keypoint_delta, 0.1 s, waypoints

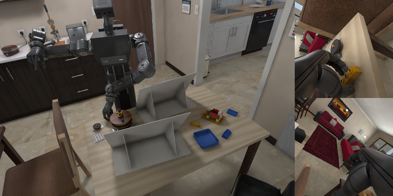R -628 366 894, 4 94 -34, 10 -34 -94, 55, tips 13 -7 104, 13 85 105, 5 36 62, -8 33 55, -18 33 50. L -330 799 934, 24 95 -18, 61 0 79, 30, tips 13 -18 105, 20 -61 105, 5 -60 105, -8 -34 55, -18 -33 50. Base. Camera 817, -5 57 82, 100 8 0

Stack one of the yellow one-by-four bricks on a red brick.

R500500500501498496500501505t499501500i500500500m500500500r500500499l500500500 L500500500493500492506499508t500495500i500505500m500505500r500500500l500500499 B499499500
